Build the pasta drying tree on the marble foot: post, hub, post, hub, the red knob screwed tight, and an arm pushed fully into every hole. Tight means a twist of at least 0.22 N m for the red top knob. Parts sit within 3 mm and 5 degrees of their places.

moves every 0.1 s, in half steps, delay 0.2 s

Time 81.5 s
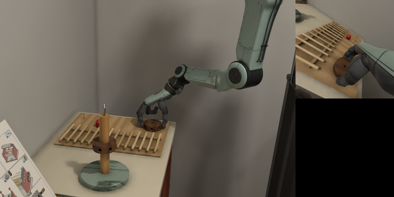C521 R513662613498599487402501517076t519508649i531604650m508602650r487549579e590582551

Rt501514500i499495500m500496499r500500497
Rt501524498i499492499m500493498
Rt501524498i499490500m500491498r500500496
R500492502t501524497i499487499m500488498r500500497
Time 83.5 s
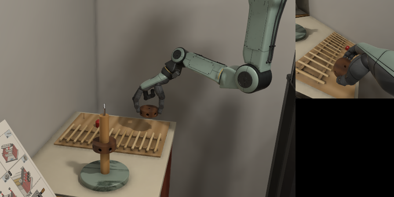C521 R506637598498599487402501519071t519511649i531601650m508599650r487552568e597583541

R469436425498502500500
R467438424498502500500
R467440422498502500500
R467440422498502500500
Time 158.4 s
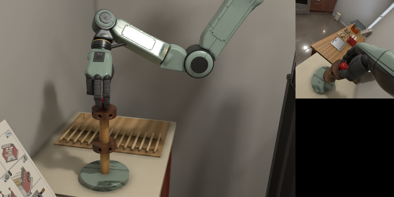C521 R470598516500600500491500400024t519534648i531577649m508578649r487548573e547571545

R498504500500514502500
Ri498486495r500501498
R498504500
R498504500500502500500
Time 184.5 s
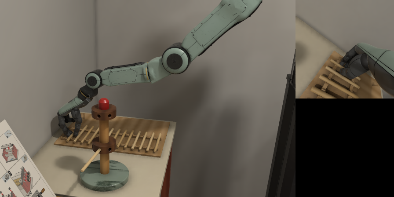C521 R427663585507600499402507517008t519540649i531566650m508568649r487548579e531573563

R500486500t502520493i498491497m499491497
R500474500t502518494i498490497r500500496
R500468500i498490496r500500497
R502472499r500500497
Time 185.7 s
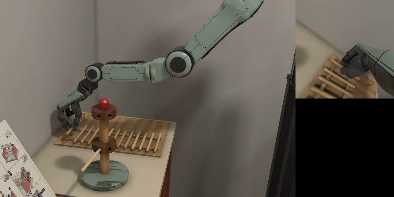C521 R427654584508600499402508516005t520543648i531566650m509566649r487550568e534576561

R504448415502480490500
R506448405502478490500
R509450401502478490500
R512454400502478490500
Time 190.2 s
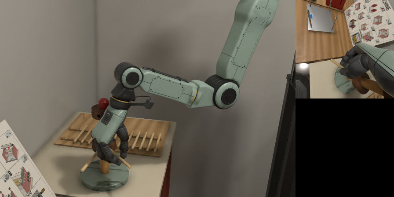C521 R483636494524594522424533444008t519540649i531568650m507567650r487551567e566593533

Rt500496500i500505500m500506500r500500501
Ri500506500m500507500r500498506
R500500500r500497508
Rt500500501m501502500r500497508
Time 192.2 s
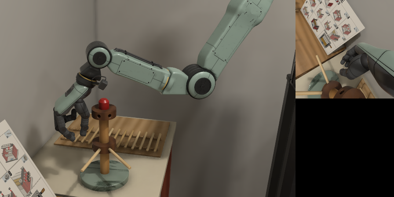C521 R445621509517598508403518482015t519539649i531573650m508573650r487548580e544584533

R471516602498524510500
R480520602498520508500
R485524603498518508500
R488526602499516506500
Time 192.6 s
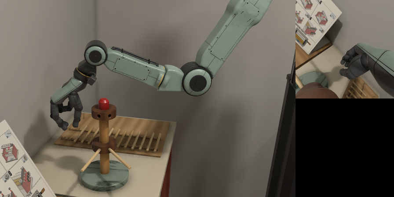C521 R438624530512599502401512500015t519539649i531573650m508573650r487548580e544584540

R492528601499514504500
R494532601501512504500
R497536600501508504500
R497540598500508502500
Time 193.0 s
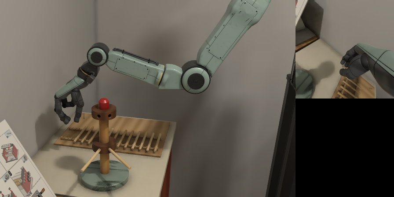C521 R435630553508600500401508511015t519539649i531573650m508573650r487548580e546585548

R498544594500508502500
R497552588501506502500
R497562580501504502500
R498568567500504502500
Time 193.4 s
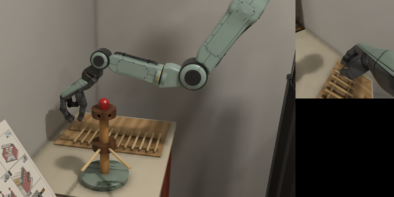C521 R435639571507600499401507515015t519539649i531573650m508573650r487548580e545584554

R500562543
R501548521
R501526506
hold
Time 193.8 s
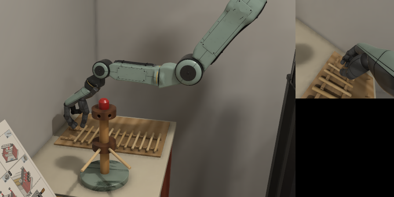C521 R435654584507600498402507517015t519539649i531573650m508573650r487548580e543582560

R500500498
hold
R500504500
R500520498
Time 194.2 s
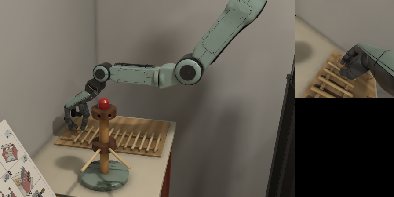C521 R435655584507600499402507517015t519539649i531573650m508573650r487548580e543582560

R500534498
R500536500
R500528500
R500516500
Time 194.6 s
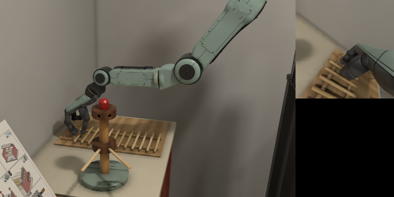C521 R435661584507600499402507517015t519539649i531573650m508573650r487548580e541581560

hold
hold
hold
hold
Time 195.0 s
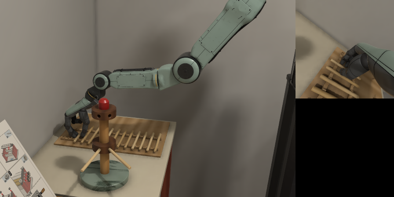C521 R435663584507600499402507517014t519540648i531573650m508573650r487548580e541581560

Rt500500501i500498500m500499500
Rt500504500i500495500m500495500
Ri500495500
Rt500505500i500494500m500495500
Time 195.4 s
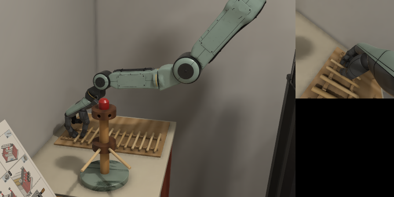C521 R435663584507600499402507517012t519541649i531571650m508572650r487548580e541581560

Rt500499500i500499500m500495500
Rt500504499i499498499m500499499r500500499
Rt501513496i498495498m499497498r500500497
Rt502520493i498492497m499494496r500500496
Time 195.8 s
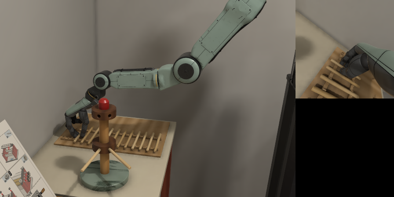C521 R435663584507600499402507517008t519541649i531568650m508568650r487548580e541581560

Ri498491496m499492496r500500496
Rt502519493i498490496m500491496r500500496
R500498500r500500497
R500486500t502518494r500500497
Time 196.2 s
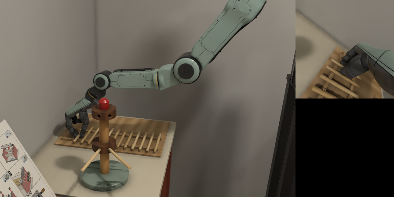C521 R435663584507600499402507517005t519544648i530568650m508568649r487548575e541581560

R500472500i499490497r500501497
R500468500
R500472500r500501497
R500484500
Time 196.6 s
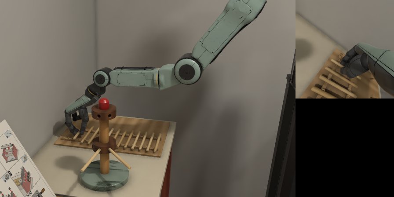C521 R435658584506600499402506517005t519544648i531567650m509568649r487549571e542582560

hold
R500500500r500502498
hold
R500496498500502498500
R499482485499510498500
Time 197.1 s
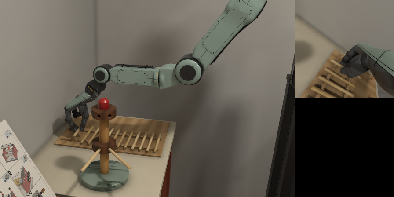C521 R435656584507600499402507517005t519544648i531567650m509568649r487551568e543582560

R497466470497518497500
R494456447498524493500
R491450428496530491500
R490454415494532490500
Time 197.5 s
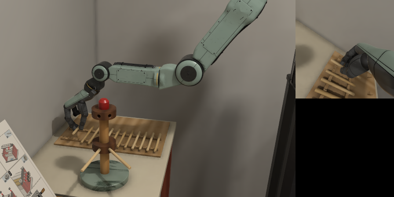C521 R435652580508600497403508524005t519544648i531567650m509568649r487552567e543583558

R492460412494534490500
R493466410494534490500
R495472408494532490500
R496476404494532492500
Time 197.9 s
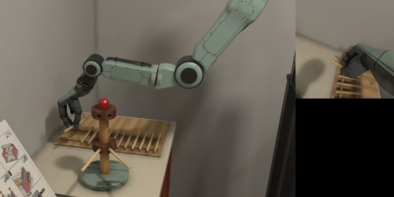C521 R433641560513599490414516549005t519544648i531567650m509568649r487552567e539581548

R499482403494534492500
R501486403494534492500
R501488403496532493500
R505492402496532493500
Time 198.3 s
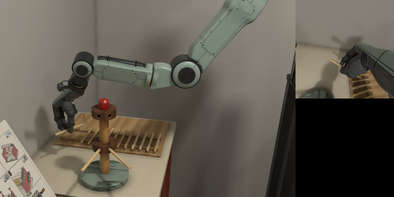C521 R432637539514597481431523568005t519544648i531567650m509568649r487552567e533577538

R507494403496534493500
R508496405496534493500
R511500410496532493500
R513504429497526495500
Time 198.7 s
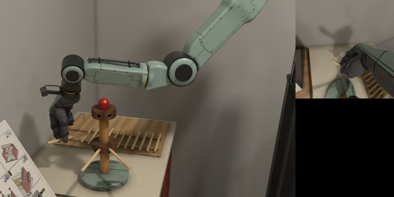C521 R433635520513596475449528581005t519544648i531567650m509568649r487552567e529573530

R513504454497518497500
R509502478497510497500
hold
R500500500
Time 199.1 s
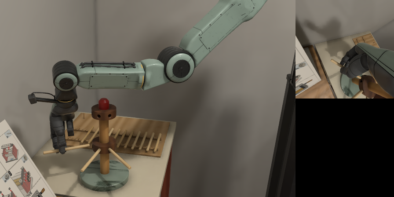C521 R436636504511595471467531589005t519544648i531567650m509568649r487552567e526567522

hold
R500500500
R507500504
R515500508500498502500
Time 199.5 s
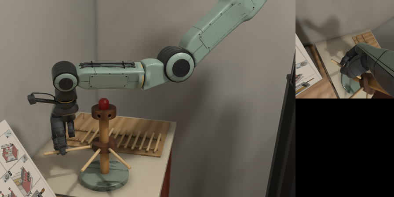C521 R436636503511595470469532589005t519544648i531567650m509568649r487552567e525567522

R518502511t503519493
R520502509
R522502509
R524500510
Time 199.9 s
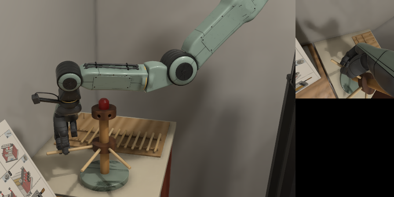C521 R439636505511595470468532589005t519544648i531567650m509568649r487552567e530571523

R520502509
R511502505
R505500503
hold
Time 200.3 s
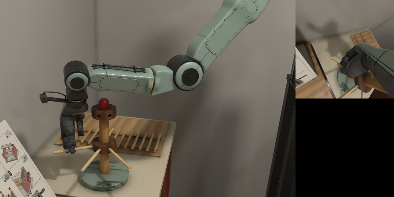C521 R444636507511595470468532589004t520544648i531567650m509568649r487552567e534575525

hold
Rt502514495i498493497m499493497
R500500500t501505499i499498499m500498499
Rt500499500i500501500m500501500
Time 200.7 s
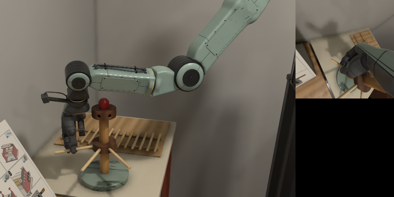C521 R444636507511595470468532589005t520544648i531567650m509568649r487552567e534575525

hold
Ri500501500m500501500
Rt500500499m500501500
Rt500497500i500503500m500503500
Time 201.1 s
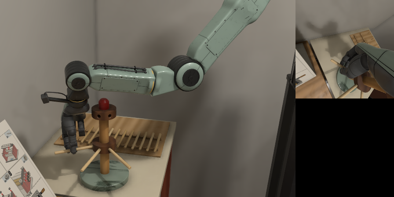C521 R444636507511595470468532589008t520542649i531569650m509570650r487552567e534575525

Rt500494500i500506500m500505500r500499503
Rt500495500i500505500r500499506
Rt500498500r500499506
Rr500499507
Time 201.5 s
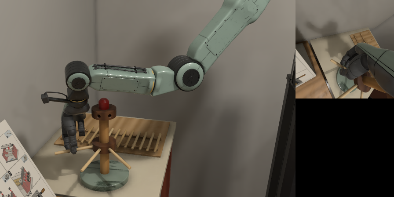C521 R444636507511595470468532589018t520537648i531574650m509574650r487550570e534575525

Rr500499506
Rt500501500r500499505
hold
Rr500499501
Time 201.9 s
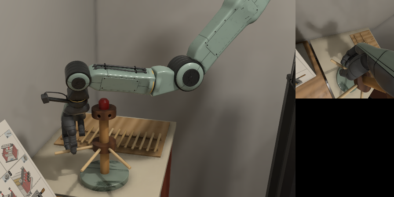C521 R444636507511595470468532589019t520537648i531575650m509575650r487549579e534575525

R500496502t500501500i500498500m499498500
R498480508t500502500m499499500
R497464522500496502500t500506499i499496499m500497499r500500498
R498470553501484502500t500499500i500499500m500499500r499500500
R499486582505472505500t500499500r500500501
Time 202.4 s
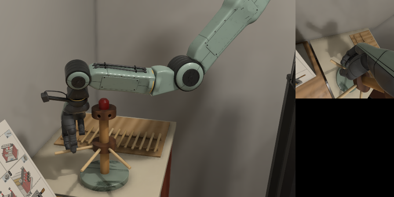C521 R444635508511595470468532589016t520538648i531574650m508574650r487548580e534575525

R499500597506466508500i500501500
R498508600506464508500m500501500
R499516598505464505500
R499520597504466507500
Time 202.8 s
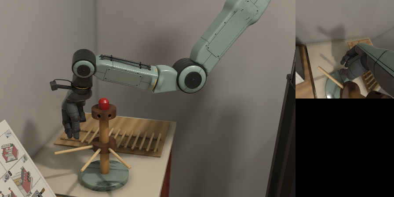C521 R443631526512596475447527581014t520539648i531572650m508573650r487548580e540581535

R500526595506466508500
R501528591506466508500
R499532588506464510500
R500536586506464510500
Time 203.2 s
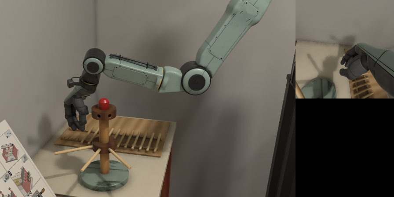C521 R443636548514598483427522564015t520539648i531573650m508574650r487548580e546585544

R499540582508466508500
R498544578508466508500
R499546574506466510500
R498548569504466509500
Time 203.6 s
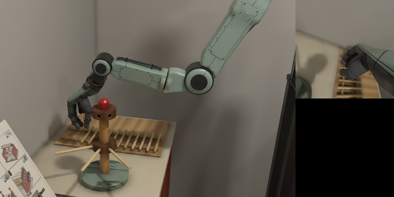C521 R443644567512599492411514543015t520539648i531573650m508574650r487548580e550587552

R499544555504472507500
R499536539504478507500
R498522518503488505500
R499508504
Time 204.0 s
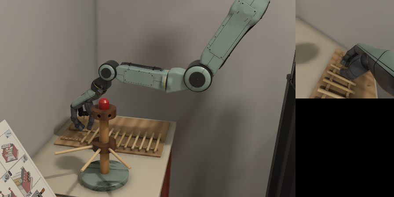C521 R442653581508600498403508521015t520539648i531573650m508574650r487548580e550587557

hold
hold
R500516500500500500500
R500532500
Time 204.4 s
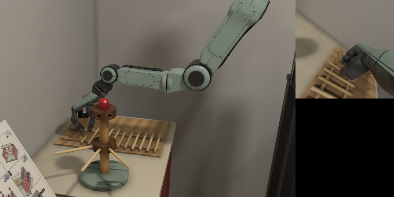C521 R442655582507600499402507518015t520539648i531573650m508574650r487548580e550587558

R500536498
R500528498
R500514500
Rt500499501
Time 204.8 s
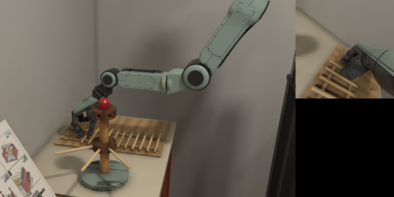C521 R442662582507600499402507518015t520539648i531573650m508574650r487548580e549586558

hold
hold
hold
Rt499498500
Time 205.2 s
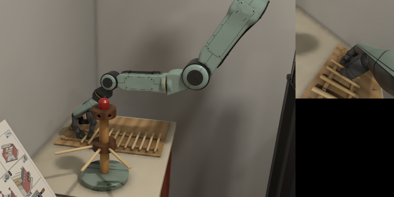C521 R442663582507600499402507518014t520540649i531573650m508574650r487548580e549586558

Rt499499500
Rt500504500i500497500m500496500
Ri500495500m500495500
Rt500505500m500495500
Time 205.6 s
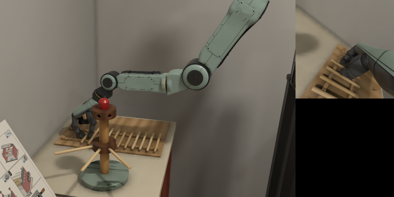C521 R442663582507600499402507518014t520540649i531573650m508574650r487548580e549586558

R500500500t499500500i500495500m500495500
Rt500504498i500498499m500498499
Rt501512496i499496498m500496497r500500497
Rt502519493i498493497m499494496r500500496
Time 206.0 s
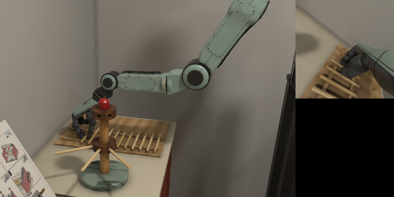C521 R442663582507600499402507518007t519542649i531568650m508568650r487548580e549586558

Rt502519493i498492497m499492496
Rt502518494r500500496
Ri499491497
R498490500r500500497
